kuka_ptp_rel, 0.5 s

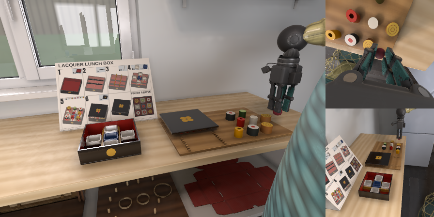R joints 135 54 50 121 -69 -77 47, 611 -261 110, -1 0 -100, 14 -99 0, 24. Torso joints 526. Base. Camera 29 233 356, 93 -10 -36, -11 -99 -3

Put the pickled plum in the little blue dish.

PTP_REL {A1 -2.68, A2 -11.79, A3 4.29, A4 -0.83, A5 3.79, A6 4.70, A7 8.78}
GRIP(20.9)
